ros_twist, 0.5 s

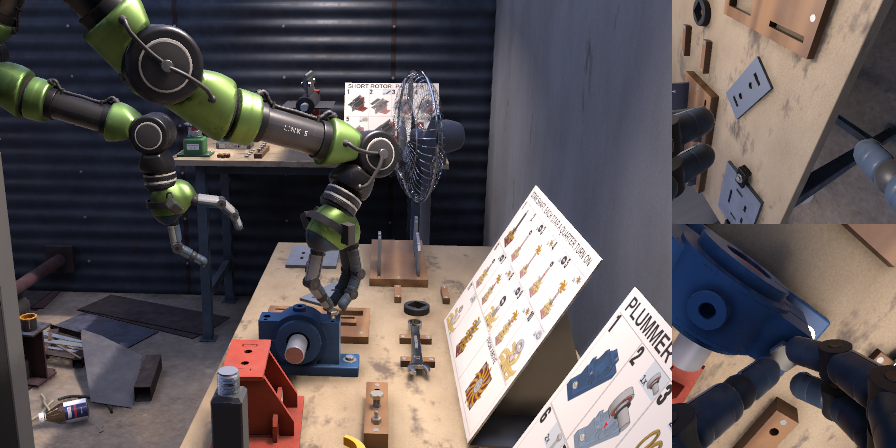R 521 -9 922, 0 2 -100, 74 67 2, 4, tips 0 -11 146, 12 10 147, -12 10 146. L 283 244 938, 70 14 -70, -68 -19 -71, 80, tips 0 50 145, 12 -48 146, -12 -48 146. Base. Camera 599 -1113 1350, -6 96 -27, 100 7 0

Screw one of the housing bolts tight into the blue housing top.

right_twist: {linear: {x: 0.005, y: 0.000, z: -0.001}, angular: {x: -0.01, y: 0.01, z: 2.24}}
right_gripper: {position: 0.004}
right_thumb: {thumb_x: 0.000, thumb_y: 0.000, thumb_z: 0.000}
right_index: {index_x: 0.000, index_y: 0.000, index_z: 0.000}
right_middle: {middle_x: 0.000, middle_y: 0.000, middle_z: 0.000}
left_twist: {linear: {x: 0.000, y: 0.000, z: 0.000}, angular: {x: 0.00, y: 0.00, z: 0.00}}
left_gripper: {position: 0.080}
left_thumb: {thumb_x: 0.000, thumb_y: 0.000, thumb_z: 0.000}
left_index: {index_x: 0.000, index_y: 0.000, index_z: 0.000}
left_middle: {middle_x: 0.000, middle_y: 0.000, middle_z: 0.000}
cmd_vel: {linear: {x: 0.000, y: 0.000}, angular: {z: 0.000}}
